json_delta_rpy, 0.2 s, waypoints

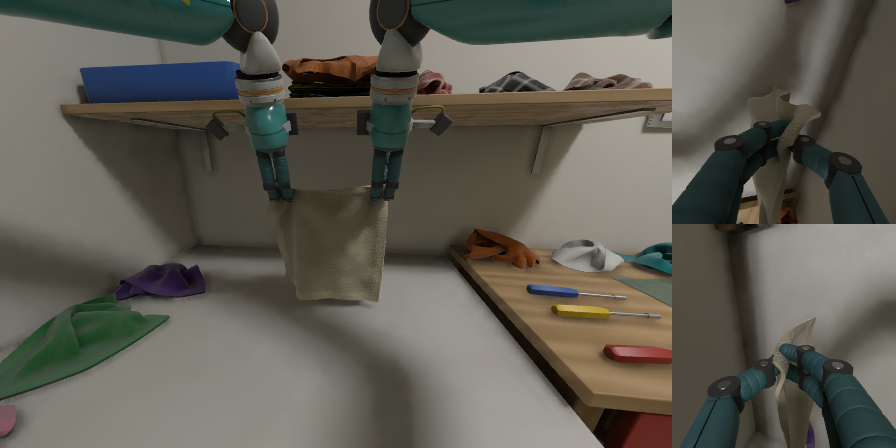R 604 -54 1021, 42 -1 -91, -91 4 -42, 0, tips 0 -6 145, 12 3 147, -12 4 147. L 598 122 1019, 40 0 -91, 90 18 40, 0, tips 0 7 145, 12 -3 146, -12 -6 147. Base. Head 3 17. Camera 202 5 1083, 95 5 -30, 5 -100 0

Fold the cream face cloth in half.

{"right": {"position": {"x": -2.8, "y": -0.2, "z": -15.9}, "rotation": {"roll": 0.1, "pitch": -1.0, "yaw": -0.5}, "thumb": {"thumb_x": 0.0, "thumb_y": 32.5, "thumb_z": -22.7}, "index": {"index_x": 0.0, "index_y": -27.9, "index_z": -16.9}, "middle": {"middle_x": 0.0, "middle_y": -26.5, "middle_z": -16.7}}, "left": {"position": {"x": -2.9, "y": 0.9, "z": -15.9}, "rotation": {"roll": 0.1, "pitch": -1.0, "yaw": 0.0}, "thumb": {"thumb_x": 0.0, "thumb_y": -33.2, "thumb_z": -23.3}, "index": {"index_x": 0.0, "index_y": 26.0, "index_z": -15.9}, "middle": {"middle_x": 0.0, "middle_y": 27.5, "middle_z": -15.8}}, "base": {"forward": 0.2, "left": 0.1, "turn_left": 0.0}, "head": {"pan": 0.1, "tilt": 0.1}}
